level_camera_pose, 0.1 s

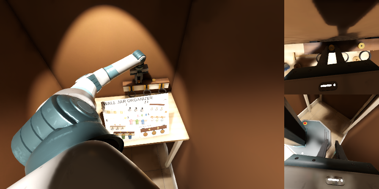R 218 950 -122, -24 81 54, 85 -10 52, 30. L -28 640 767, -3 96 27, 98 -2 20, 25. Base. Head 48 46. Camera 1651, 0 72 69, 100 0 0
R555737219476581554585490552030 L493660442497596527598498520025 B500500500 E500500

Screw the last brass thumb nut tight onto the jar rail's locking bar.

L493660442497596527599499516035
